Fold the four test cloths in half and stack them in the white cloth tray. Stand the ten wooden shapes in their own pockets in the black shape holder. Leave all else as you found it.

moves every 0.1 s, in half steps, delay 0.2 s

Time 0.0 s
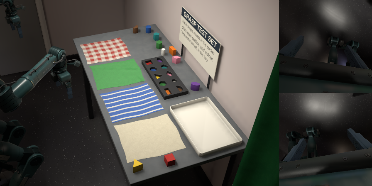C541 R409758548500600500562500422110e372712484 L309762694501600500562499422110e235700678

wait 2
L501500498497496497500
L502502494494490492500
L505502491487484487500e480508499
L507502485481478482500e474510500
L512498482478470477500e467514499
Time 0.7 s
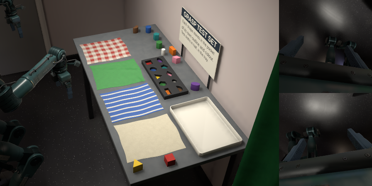C541 R409758548500600500562500421110e372712484 L309762693506600496567493426110e233701679

L517496480470464473500e460522501
L522492477461458468500e455530502
L529484477454450465500e451536503
L533474478448446462500e448542504
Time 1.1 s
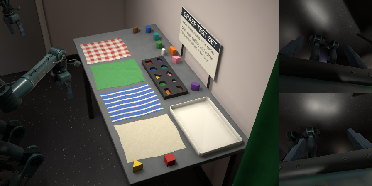C541 R409758548500600500562500421110e372712484 L313761689528594479578465449110e226705679

L538464482438442462500e448548504
L541454487427438460500e449558505
L542444496418436461500e452568507
L542436506407438462500e457576508
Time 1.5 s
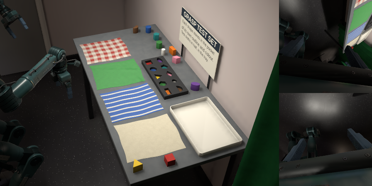C541 R409758548500600500562500421110e372712484 L320754685564567462574433505110e215715679

L540432517394442465500e467582512
L539436532382446470500e479590516
L537444541373452475500e488594518
L537460546363460481500e499596520
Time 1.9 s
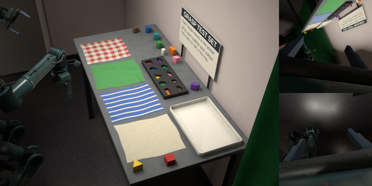C541 R409758548500600500562500421110e372712484 L329740688592518464540452578110e208732682

L541480544355470487500e515596523
L550508536350480493500e530596527
L564530519345490502500e548588529
L578544494351502512500
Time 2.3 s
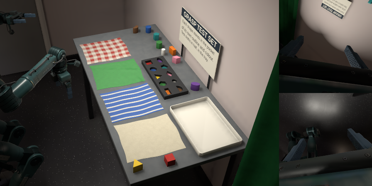C541 R409758548500600500562500421110e372712484 L337736697598482488519544588110e210751686

L585548466365510519500
L584542448384514524500
L580530431405516528500
L575524412418520534500
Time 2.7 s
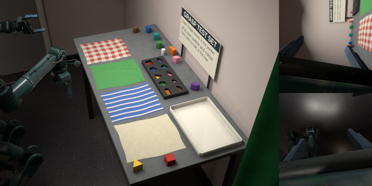C541 R409757548500600500562500421110e372712484 L354745692599489498511599511110e225765693

L566526391427522541500e595496524
L556528375435524547500e594484521
L541532363446524554500e595470516
L525536357454524558500e598458510
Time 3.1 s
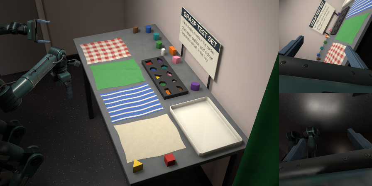C541 R409758548500600500562500421110e372712484 L367750673599509486486592463110e240766697

L504538360468520561500e591450505
L484542368478518565500e587440499
Re500498500 L469546381488514565500e578434494
Re500500500 L455548398496510564500e573428487
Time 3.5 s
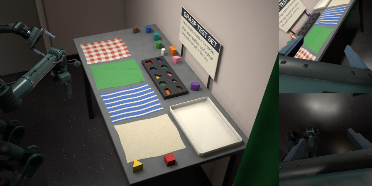C541 R409757548500600500562500421110e372712484 L370759641581546463441559444110e264756699

L445548416505506563500e562426484
L437544435510502560500e557428477
L433542452515498557500e550430474
L433538471522496552500e544432472
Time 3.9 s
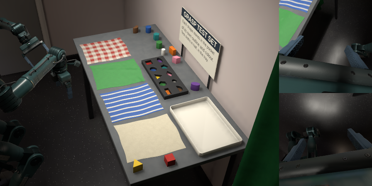C541 R409758548500600500562500421110e372712484 L361768624555573460421531447110e274744697

L435532485524492546500e535434470
L440524494525490542500e530440470
L445518501525490536500e525446469
L451512506523492532500e521452471
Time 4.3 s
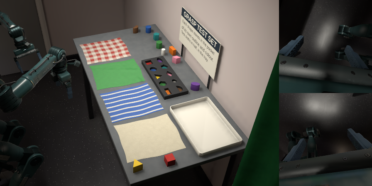C541 R409758548500600500562500421110e372712484 L346776619524595477417508445110e285727690

L457508508522492526500e516460474
L464506509519492521500e513468477
L472504508516492516500e510474482
L479502506511494512500e506480487
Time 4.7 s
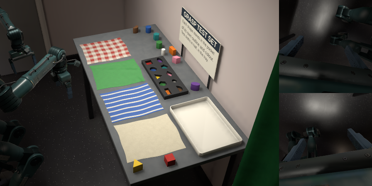C541 R409758548500600500562500421110e372712484 L337778621506600494420501440110e288719684

L488500505508496506500
hold
L499500502502500501500
hold
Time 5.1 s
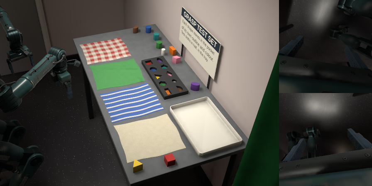C541 R409758548500600500562500421110e372712484 L334778622500600500422500438110e289716682

L500500500
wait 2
R500502497
R499504494502500501500
R499504492504500501500
R499506489506500502500e493512484
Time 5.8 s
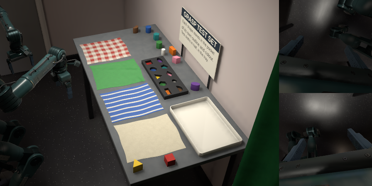C541 R409758548500600500562500421110e372712483 L334778622500600500422500438110e289716682

R499510486506500502500e490514481
R497512485507500504500e489518478
R496516483510498503500e492528475
R493518486512496505500e493534474
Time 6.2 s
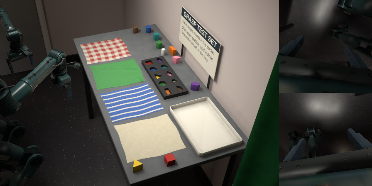C541 R409759545499600505562504422110e371716479 L334778622500600500422500438110e289716682

R490524490513496506500e495540475
R489526494513494506500e496544476
R488528498515492507500e499548479
R486528507516488506500e501552480
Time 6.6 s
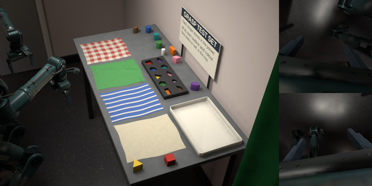C541 R407764543495599513564514424110e369724474 L334778622500600500422500438110e289716682

R483530514518486507500e506554487
R480532525518482507500e511554493
R478532533518478507500e517558498
R474528541519476505500e522560505
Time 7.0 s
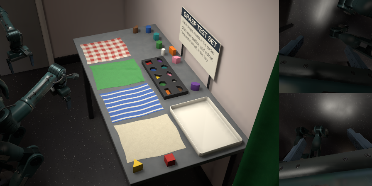C541 R404769546488596524570525433110e370735471 L334778622500600500422500438110e289716682

R469524550517472504500e525554513
R466520557517468501500e532548521
R462516562517466501500e534548528
R459510565516464500500e537538533 Le500498500
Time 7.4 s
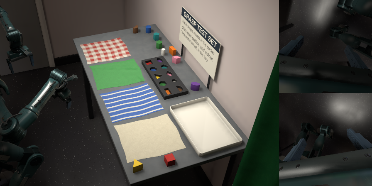C541 R398775555480592533580535451110e376747473 L334778622500600500422500438110e289716682

R452508567514462496500e541528542
R447502573512456492500e547520549
R446500569509454492500e548510555
R449498556508458491500e540498551
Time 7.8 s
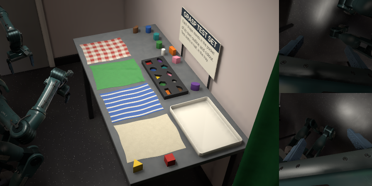C541 R389777568472589536590537478110e384753482 L334778622500600500422500438110e289715682

R448496550505458488500e539490553
R449496546501458486500e538480555
R451496540500460484500e532470555 Le500500500
R453498532500462482500e525464552
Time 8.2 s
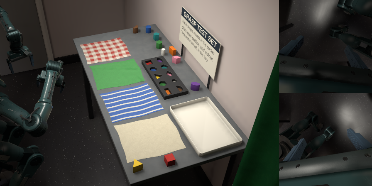C541 R379776579469590531595531505110e390753490 L334778622500600500422500438110e289716682

R458500523497464482500e520458548
R465502518495466481500e516454547
R470502511492470481500e511450543
R475504508492472481500e507450539
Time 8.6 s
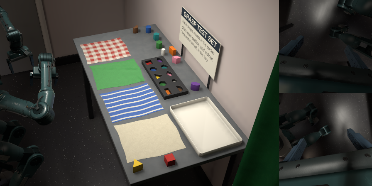C541 R369776585474595520592518534110e397743503 L334778622500600500422500438110e289716682

R480502502491476482500e502450535
R486504499491478482500e500454528
R490504497491482482500e497456526
R494504495491484485500e495460522
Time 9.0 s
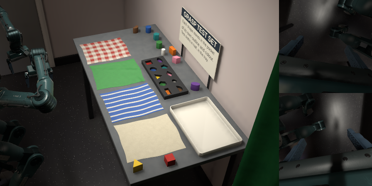C541 R364777587484598511587509549110e398735509 L334778622500600500422500438110e289716682

R497502495493488486500e493464518
R499502494493490489500e494470513
R501502496495492491500
R500502497495494493500e495482509
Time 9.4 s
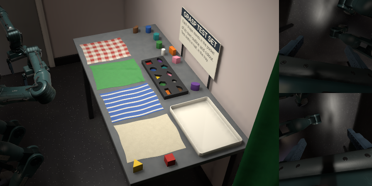C541 R363778585496600503581502559110e397725515 L334778622500600500422500438110e289716682

R500500497497496495500
hold
hold
hold
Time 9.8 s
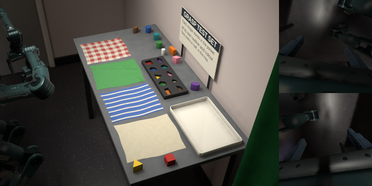C541 R363778585500600500579500562110e396723516 L334778622500600500422500438110e289716682

hold
B501498499
B503495498
B505491497
B507489496
B509486495
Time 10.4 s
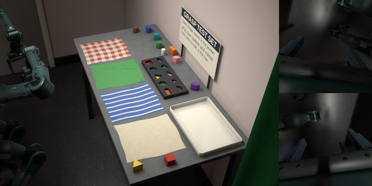C541 R364778584500600500579500562110e398723515 L335778621500600500422500438110e292716681

B511483494
B512480493
B513478492
B515476491
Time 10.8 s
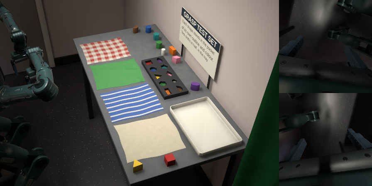C541 R372778580500600500580500561110e404723510 L343778618500600500421500439110e301716678

B516474490
B518471489
B519468488
B520466488
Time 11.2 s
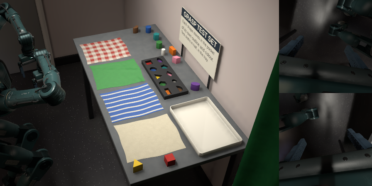C541 R381778574500600500581500559110e411723504 L354778613500600500419500441110e312716675

B521465487
B522464487
B523462486
B524461486
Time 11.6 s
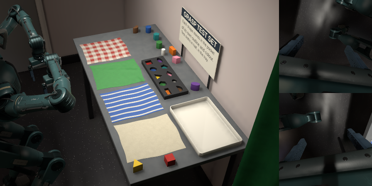C541 R399778564500600500583500555110e427723491 L372778603500600500417500444110e335716666

B524460485
B525459485
B525458485
B525458485
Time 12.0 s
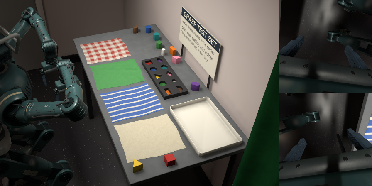C541 R416778552500600500585500552110e442723478 L392778592500600500415500448110e358716656

B525458484
B525458484
B525458485
B525459485
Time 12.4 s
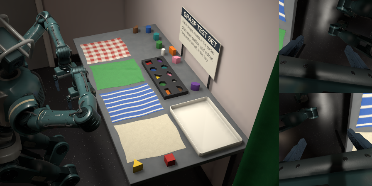C541 R434778538500600500588500548110e457723463 L412778580500600500412500452110e381716646

B525459485
B524460485
B523462486
B523463487
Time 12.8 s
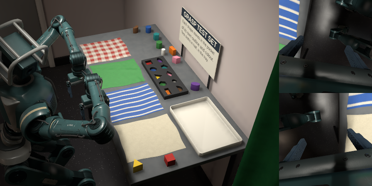C541 R452778524500600500590500544110e471723449 L431778567500600500410500456110e402716634

B522464487
B521466487
B519468488
B518470489
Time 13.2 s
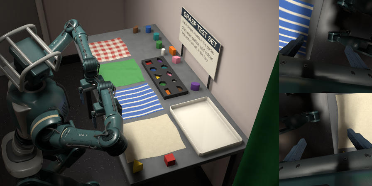C541 R467778511500600500591500541110e482723435 L447778555500600500409500459110e421716623

B517472490
B516474490
B515476491
B513479492
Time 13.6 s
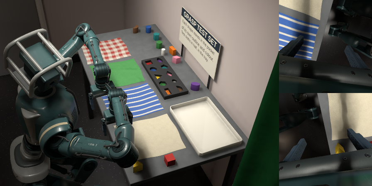C541 R478778500500600500593500538110e491723424 L460778544500600500407500462110e436716614

B511482494
B509484495
B508487495
B506490496
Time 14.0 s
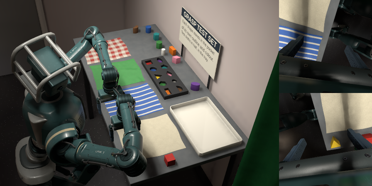C541 R486778493500600500593500536110e497723417 L469778537500600500407500464110e445716607

B504493497
B503496499
hold
hold
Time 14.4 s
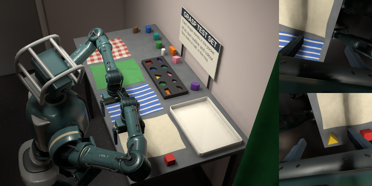C541 R489778489500600500594500535110e499723413 L473778533500600500406500465110e449716605

hold
hold
hold
hold
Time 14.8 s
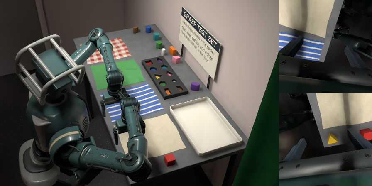C541 R489778489500600500594500535110e499723414 L473778534500600500406500465110e449716605

hold
B501500500
B502500500
B504500500
B505500500
B505500500
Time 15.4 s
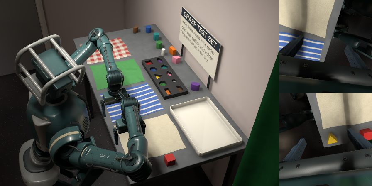C541 R490778489500600500594500535110e500723414 L473778534500600500406500465110e450716605

B506500500
B507500500
B508500500
B508500500
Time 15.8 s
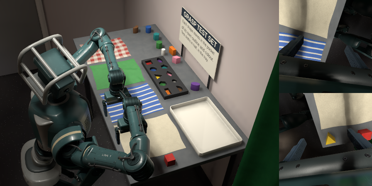C541 R492778490500600500594500535110e502723415 L476778534500600500406500465110e452716606

B509499500
B510499500
B511500500
B511500500
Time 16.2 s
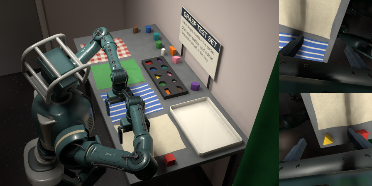C541 R495778491500600500594500535110e506723416 L479778536500600500406500465110e456716607

B511500501
B511500501
B511500500
B511500500
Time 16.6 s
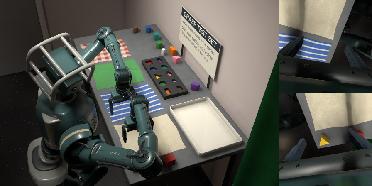C541 R500778493500600500594500535110e511723418 L483778537500600500406500465110e460716609

B511499500
B511499500
B511500500
B510500500
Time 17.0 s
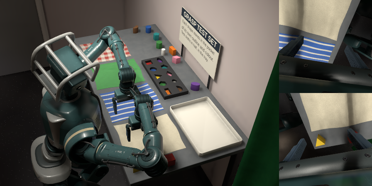C541 R504778494500600500594500535110e514723419 L487778539500600500406500465110e463716610

B510500500
B509500500
B509500500
B508500500
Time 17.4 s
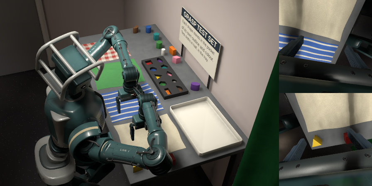C541 R508778496500600500594500535110e519723420 L492778540500600500406500465110e468716611

B507499500
B506500500
B505500500
B504500500
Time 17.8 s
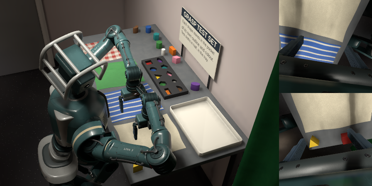C541 R511778497500600500594500535110e522723421 L495778541500600500406500465110e471716612

B504500500
hold
hold
hold
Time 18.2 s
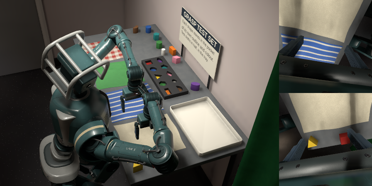C541 R513778497500600500594500535110e523723422 L496778542500600500406500465110e473716613

hold
hold
hold
hold
hold
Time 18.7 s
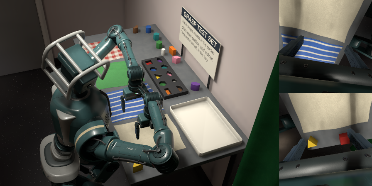C541 R513778497500600500594500535110e523723422 L496778542500600500406500465110e473716613

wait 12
R504510501500500500493 L506510502500500500493
R512524502500500500476 L513524503500500500476
R522542505 L522540505
R528552507500500500469 L528552507500500500472
R529560506 L532558508
R529560506500502500477 L532560508500500500479
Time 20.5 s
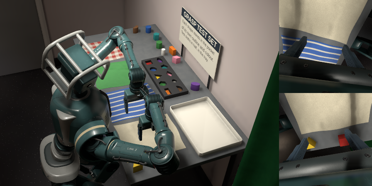C541 R516784498500600500594500535088e525726423 L500784543500600500406500465085e475720613

R525560505 L528558507e515528497
R520556504500500497491e511516509 L522554505500500500494e513524497
R514550501 L515550504e511522499
R509546502 L510546503
